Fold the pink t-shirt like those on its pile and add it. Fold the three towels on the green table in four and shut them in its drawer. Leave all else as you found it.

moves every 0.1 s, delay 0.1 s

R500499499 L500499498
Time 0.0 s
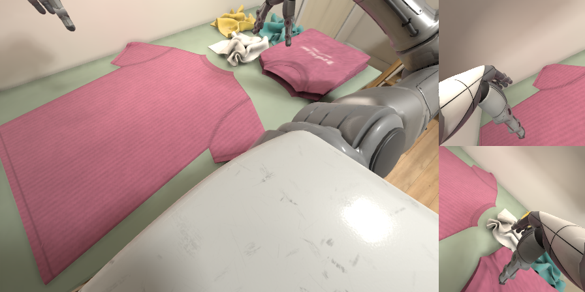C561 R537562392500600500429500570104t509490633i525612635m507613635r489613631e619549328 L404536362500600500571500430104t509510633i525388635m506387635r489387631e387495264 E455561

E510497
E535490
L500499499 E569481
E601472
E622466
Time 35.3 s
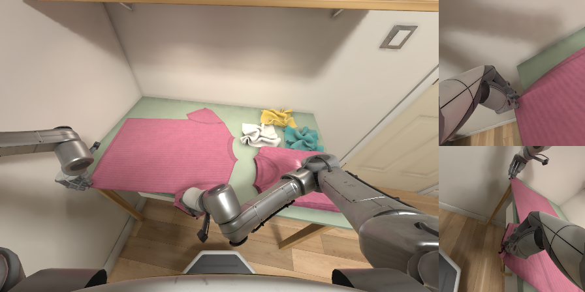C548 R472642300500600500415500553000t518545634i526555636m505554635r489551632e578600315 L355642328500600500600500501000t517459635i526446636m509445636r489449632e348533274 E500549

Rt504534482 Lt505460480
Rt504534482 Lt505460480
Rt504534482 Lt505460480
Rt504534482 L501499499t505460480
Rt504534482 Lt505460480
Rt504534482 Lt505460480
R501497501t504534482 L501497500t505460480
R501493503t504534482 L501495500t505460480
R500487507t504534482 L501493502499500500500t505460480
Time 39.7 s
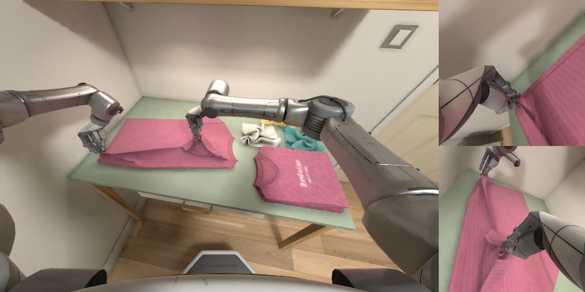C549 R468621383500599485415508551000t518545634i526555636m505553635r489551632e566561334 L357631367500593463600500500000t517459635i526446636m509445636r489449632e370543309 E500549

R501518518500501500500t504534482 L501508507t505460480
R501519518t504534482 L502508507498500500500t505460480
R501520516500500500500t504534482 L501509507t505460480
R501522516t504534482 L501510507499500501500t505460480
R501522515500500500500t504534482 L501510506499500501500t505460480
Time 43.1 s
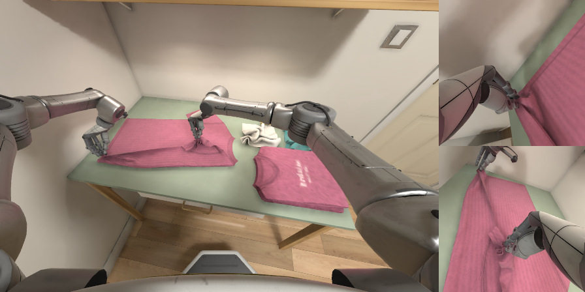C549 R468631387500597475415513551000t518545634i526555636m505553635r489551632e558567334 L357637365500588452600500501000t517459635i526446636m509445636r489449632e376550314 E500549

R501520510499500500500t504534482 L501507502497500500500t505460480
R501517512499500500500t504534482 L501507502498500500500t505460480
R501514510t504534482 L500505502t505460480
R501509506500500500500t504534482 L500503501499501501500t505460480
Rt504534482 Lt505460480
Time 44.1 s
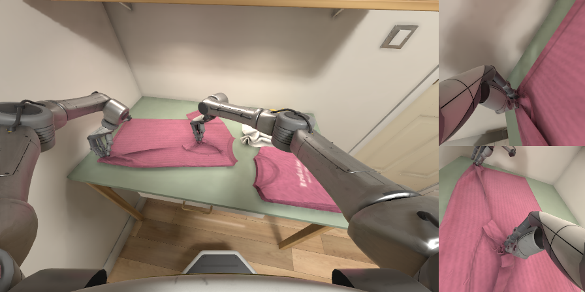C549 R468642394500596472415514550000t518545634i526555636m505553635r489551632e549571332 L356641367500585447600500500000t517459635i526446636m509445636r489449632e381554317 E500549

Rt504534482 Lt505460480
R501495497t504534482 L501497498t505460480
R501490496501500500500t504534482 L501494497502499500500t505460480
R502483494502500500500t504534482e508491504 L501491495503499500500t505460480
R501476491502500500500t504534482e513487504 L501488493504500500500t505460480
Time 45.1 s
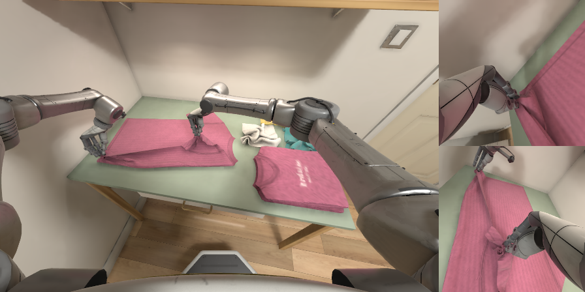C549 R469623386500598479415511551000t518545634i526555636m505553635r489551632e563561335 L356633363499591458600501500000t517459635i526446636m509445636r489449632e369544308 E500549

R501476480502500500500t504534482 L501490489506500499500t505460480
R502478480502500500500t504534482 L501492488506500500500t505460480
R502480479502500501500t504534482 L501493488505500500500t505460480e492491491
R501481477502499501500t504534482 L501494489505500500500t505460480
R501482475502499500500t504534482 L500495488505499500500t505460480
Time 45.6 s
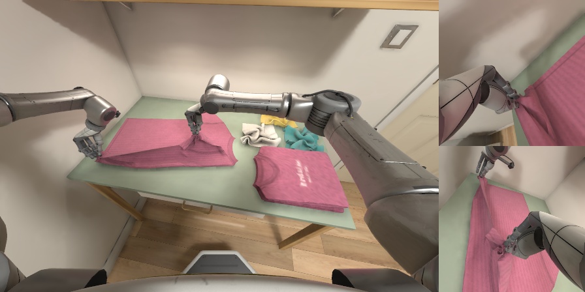C549 R469613377500599483415509552000t518545634i526555636m505553635r489551632e570556335 L357630358500594467600500500000t517459635i526446636m509445636r489449632e364539302 E500549

R501482473502500500500t504534482 L500496487505499500500t505460480
R502484470502500500500t504534482e509492499 L500496487505500500500t505460480
R502485469502500500500t504534482 L501496487505500500500t505460480
R502487468502500500500t504534482 L501497486505500499500t505460480
R502490467502500500500t504534482 L501498485505500499500t505460480
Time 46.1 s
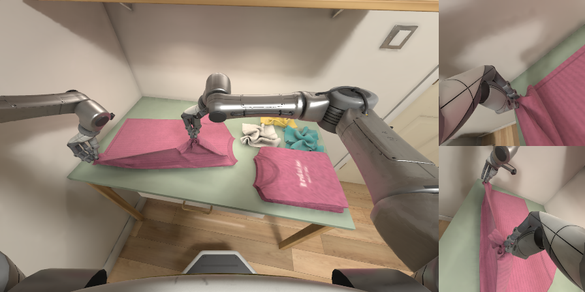C549 R469605361500599489415506552000t518545634i526555636m505553635r489551632e578553334 L356629352500597477600500501000t517459635i526446636m509445636r489449632e357534293 E500549

R501492468502500500500t504534482 L500497485505500500500t505460480
R501495469502499500500t504534482 L501498485505500500500t505460480
R501499469502499500500t504534482 L501500485504500500500t505460480
R502503469t504534482 L501502484504500500500t505460480
R502507470501500500500t504534482 L501505483504500500500t505460480
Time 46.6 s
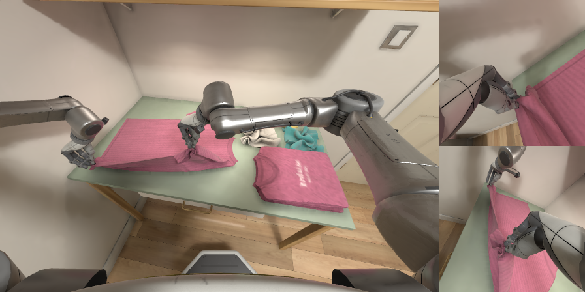C549 R470603345500600493415503552000t518545634i526555636m505553635r489551632e581556333 L356630345500599485600500500000t517459635i526446636m509445636r489449632e353532285 E500549

R501509471t504534482 L500507482503500500500t505460480
R501509473501500499500t504534482e499510499 L501507484503500500500t505460480
R501509478t504534482e498509499 L501506487503500500500t505460480
R501508484t504534482e498508499 L501505489t505460480
R501505489t504534482e499504500 L501503493501500500500t505460480
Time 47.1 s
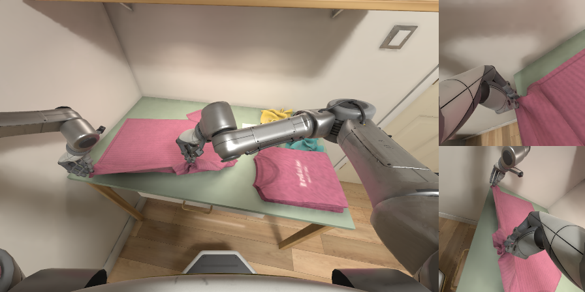C548 R470608333500600494415503553000t518545634i526555636m505553635r489551632e581562332 L356634338500600491600500500000t517459635i526446636m509445636r489449632e351532281 E500549

Rt504534482 Lt505460480
Rt504534482 Lt505460480
Rt504534482 L501498499t505460480
Rt504534482 Lt505460480
R501499499501500500500t504534482 Lt505460480
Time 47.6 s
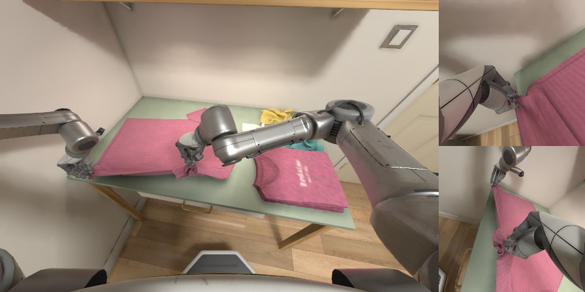C549 R470608332500600494415504552000t518545634i526555636m505553635r489551632e580561332 L356634337500600491600500500000t517459635i526446636m509445636r489449632e350531280 E500549

Rt504534482 Lt505460480
Rt504534482 Lt505460480
Rt504534482 Lt505460480
Rt504534482 Lt505460480
Rt504534482 Lt505460480
Rt504534482 Lt505460480
Rt504534482 Lt505460480
Rt504534482 Lt505460480
Rt504534482 Lt505460480
Rt504534482 Lt505460480
Rt504534482 Lt505460480
Rt504534482 Lt505460480
Rt504534482 Lt505460480
Rt504534482 Lt505460480
Rt504534482 Lt505460480
Rt504534482 Lt505460480
Rt504534482 Lt505460480
Rt504534482 Lt505460480
Rt504534482 Lt505460480
Rt504534482 Lt505460480
Rt504534482 Lt505460480
Rt504534482 Lt505460480
Rt504534482 Lt505460480
Rt504534482 Lt505460480
Rt504534482 Lt505460480
Rt504534482 Lt505460480
Rt504534482 Lt505460480
Rt504534482 Lt505460480
Rt504534482 Lt505460480
Rt504534482 Lt505460480
Rt504534482 Lt505460480
Rt504534482 Lt505460480
Rt504534482 Lt505460480
Rt504534482 Lt505460480
Rt504534482 Lt505460480
Rt504534482 Lt505460480
Rt504534482 Lt505460480
Rt504534482 Lt505460480
Rt504534482 Lt505460480
Rt504534482 Lt505460480
Rt504534482 Lt505460480
Rt504534482 Lt505460480
Rt504534482 Lt505460480
Rt504534482 Lt505460480
Rt504534482 Lt505460480
Rt504534482 Lt505460480
Rt504534482 Lt505460480
Rt504534482 Lt505460480
Rt504534482 Lt505460480
Rt504534482 Lt505460480
Rt504534482 Lt505460480
Rt504534482 Lt505460480
Rt504534482 Lt505460480
R501499504t504534482 L501498502499500500500t505460480
R501499510499500501500t504534482 L501498506497500500500t505460480
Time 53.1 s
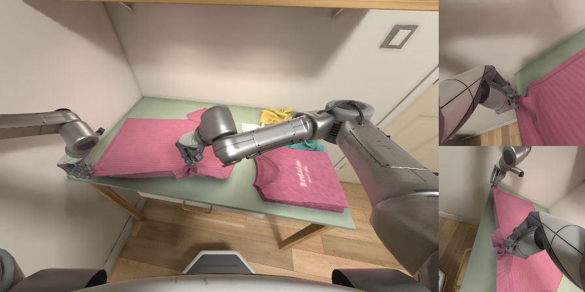C548 R470608333501600495415503552000t518545634i526555636m505553635r489551632e580561332 L356634338500600490600500500000t517459635i526446636m509445636r489449632e350532280 E500549

R501500517498500501500t504534482 L501497512495500500500t505460480
R501501522498500500500t504534482 L501497515494500500500t505460480
R500500525498500500500t504534482 L501497516493500500500t505460480
R500500527498500500500t504534482 L501498516492500500500t505460480
R501501527497500500500t504534482 L500498516492500501500t505460480
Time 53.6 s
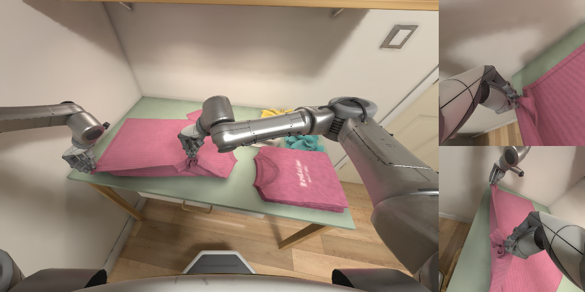C549 R470609343500600491415505552000t518545634i526555636m505553635r489551632e581559332 L356633344501598480600499501000t517459635i526446636m509445636r489449632e353534286 E500549

R501502527497500501500t504534482 L500499515492500501500t505460480
R501502526498500501500t504534482 L501499514493500501500t505460480
R500504526498500500500t504534482 L501499513494500500500t505460480
R500506525498500500500t504534482 L501500512495500500500t505460480
R500509525498500500500t504534482e489498503 L500501511495500500500t505460480
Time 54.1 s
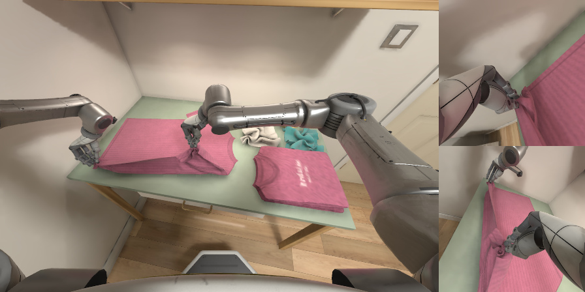C549 R469611359500599485415508551000t518545634i526555636m505553635r489551632e578557333 L356633352501594466600500501000t517459635i526446636m509445636r489449632e361539298 E500549

R501511525498500500500t504534482 L501502510495501501500t505460480
R501513525498501500500t504534482 L501502510495501501500t505460480
R501514524498501501500t504534482 L501503510495500500500t505460480
R500515524498500501500t504534482 L501502510494500500500t505460480
R500516523498500500500t504534482 L501503510494500501500t505460480
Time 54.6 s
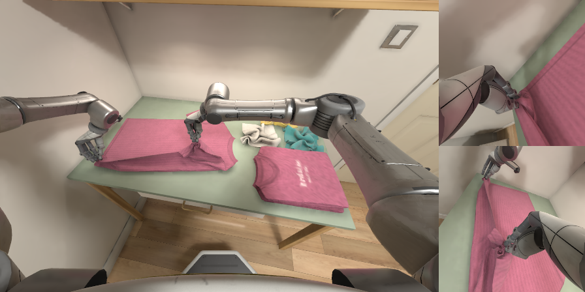C549 R469619372500598480415511551000t518545634i526555636m505552635r489551632e572559334 L356635358500590456600500501000t517459635i526446636m509445636r489449632e367543306 E500549

R500516522498500500500t504534482 L501503510495500501500t505460480
R501516521498500500500t504534482 L501504510496500500500t505460480
R501516520498500500500t504534482 L501503509496500500500t505460480
R501517519498501500500t504534482 L501504509496501500500t505460480
R500518519t504534482 L501504509496501500500t505460480
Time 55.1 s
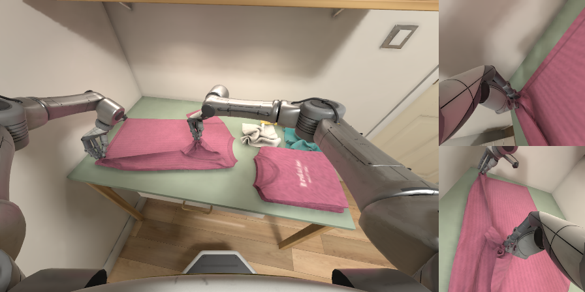C549 R469628383500597474415514551000t518545634i526555636m505552635r489551632e563563334 L356637363501586448600500501000t517459635i526446636m509445636r489449632e375549313 E500549

R500519518499500500500t504534482 L501505510496500501500t505460480
R500520517498500500500t504534482 L501505509497500501500t505460480
R501520515t504534482 L501506508497500500500t505460480
R501517513499500500500t504534482 L501505506497501500500t505460480
R501513509t504534482 L502503504t505460480
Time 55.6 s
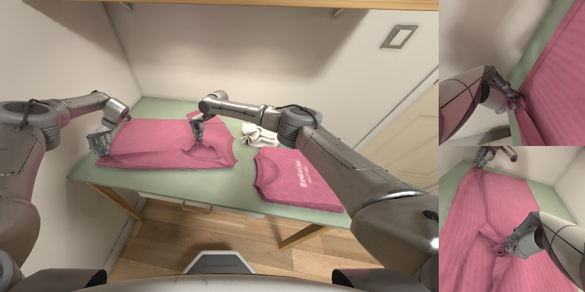C549 R468639392500596471415515550000t518545634i526555636m505552635r489551632e550569333 L356641368501582442600500501000t517459635i526446636m509445636r489449632e385556319 E500549

R501509505500500500500t504534482 L501502502499500501500t505460480
R501504502t504534482 L501500500t505460480
Rt504534482 Lt505460480
Rt504534482 Lt505460480
Rt504534482 Lt505460480
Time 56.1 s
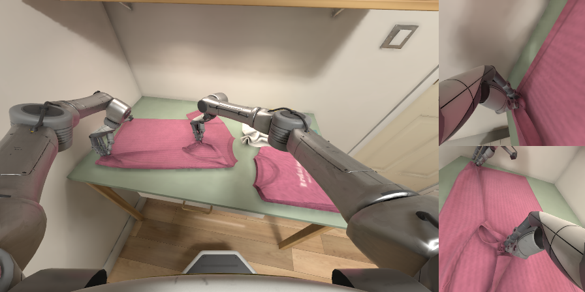C549 R468642394500596470415516550000t518545634i526555636m505552635r489551632e546570332 L356642369500581442600500501000t517459635i526446636m509445636r489449632e387558321 E500549

Rt504534482 Lt505460480
Rt504534482 Lt505460480
R502498498t504534482 Lt505460480
Rt504534482 Lt505460480
Rt504534482 Lt505460480
Rt504534482 Lt505460480
Rt504534482 Lt505460480
Rt504534482 Lt505460480
Rt504531485i494480491m501494496r500502500 Lt505464483i495519491m497511494r500498500
Rt501513493i498496498m501505499r500511501 Lt502482492i498502498m498500497r500492500
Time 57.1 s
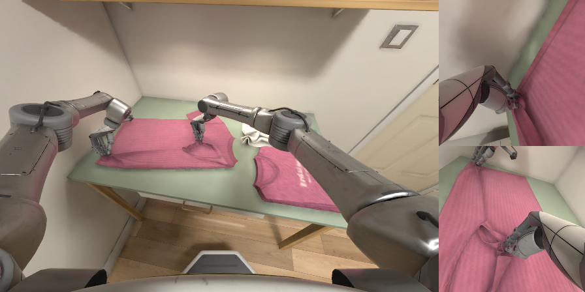C549 R469642394500596471415515550000t518545634i526555636m505552635r489551632e547570332 L356642369500581442600500501000t517459635i525445636m509445636r489448632e387558321 E500549

Rt498490499i500513500m501518501r500522500 Lt498506498i500486500m498485499r500481501
Rt496479500i499518500m500523501r500523500 Lt497517499i500481500m499479500r500478501
Rt495473502i499521499m500519500 Lt497520500i500481500m498482500r500486500
Rt497485501i499512499m500509500 Lt498514500i500487499m499490500r500491499
Rr500502500 Lt499504500i500496499
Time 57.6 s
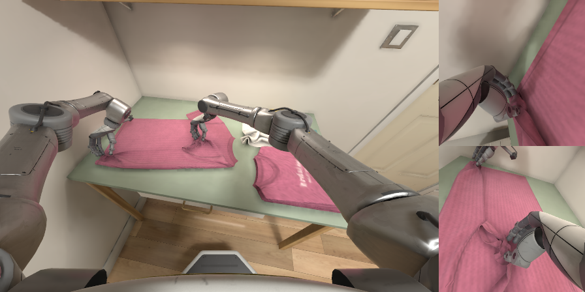C549 R469642394500596471415515550036t514524634i525576635m506577635r489576632e547570332 L356642369500581442600500501036t514476634i525424636m506424635r489426632e387558321 E500549

Ri500501500
Rt500501500
Lt500499500m500501500
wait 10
R501498502503500500500 L502498501502500500500
R502498506505500500500 L502497505506500500500
R503498511508500500500 L503496509510500500500
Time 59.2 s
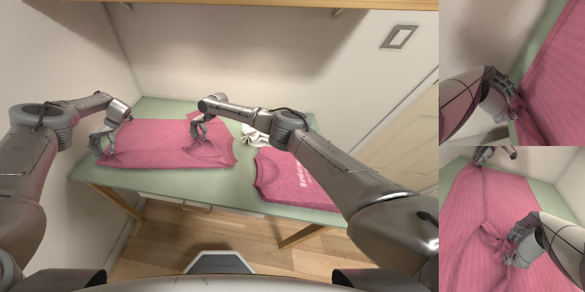C549 R468642395500596473415514550036t514525634i525577635m506577635r489577632e547570332 L356642370500582443600500501036t514475634i525423635m506424635r489423631e387557320 E500549

R503498514511501500500e500498501 L504496512512500500500
R504496517514503500500 L506495515514501499500
R505494519515504500500 L508493517516503499500
R506491514513506500500 L509490513516505499500
R505489506509507500500 L510488508514507498500
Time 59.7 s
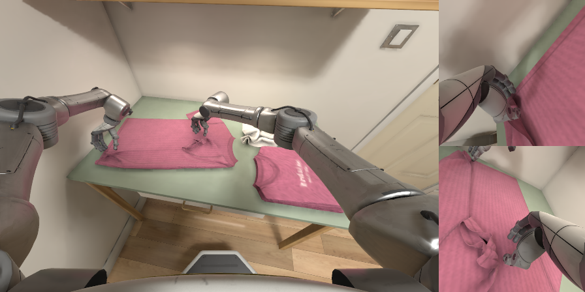C549 R470640406500600494417504556036t514525634i525577635m506577635r489577632e552568333 L359640379500594465600500498036t514475634i525423635m506424635r489423631e380550316 E500549

R505487502505508500500 L511486503513509498500
R505485501502509500500 L512483502512511498500
R506482500500510500500 L513480501512512498500
R506479500500509500500 L514479500511511498500
R506479500500508500500 L514479498510510498500
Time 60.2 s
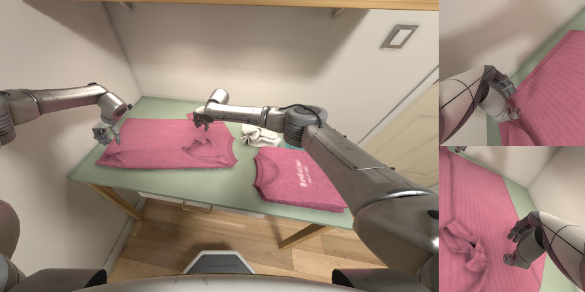C549 R472633408500600500427500569036t514525634i525577635m506577635r489577632e558566334 L364632382498599487598499479036t514475634i525423635m506424635r489423631e368539307 E500549

R504480499500507501500 L513479498509509498500
R503484499500506500500 L510483498507507498500
R503488499500504500500 L507488499504504498500
R502493499500502500500 L504493499502502499500
hold
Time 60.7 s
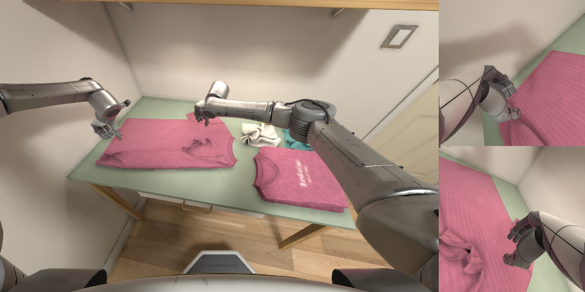C549 R474625408500600500435500576036t514525634i525577635m506577635r489577632e561563335 L370624382500600500594500467036t514475634i525423635m506424635r489423631e363533301 E500549

hold
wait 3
L500499499
hold
hold
L501499499
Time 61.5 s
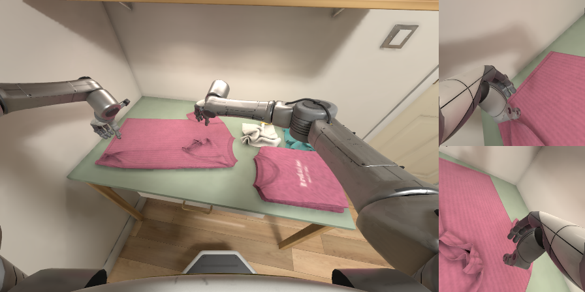C549 R474624408500600500435500576036t514525634i525577635m506577635r489577632e561563334 L369624382500600500594500466036t514475634i525423635m506424635r489423631e363533301 E500549

hold
R501499497t500497500i500502500m500502500r500503500e497497501
R500499493500498500500t499496500i500504500m500504500r500504500 L499499496500499500500
R499499488500496500500m500503500 L496499492500497500500
R497500482500493500500 L494499488500495500500
R496500477500491500500 L493500485500494500500
R496502475500490500500 L491501483500494500500
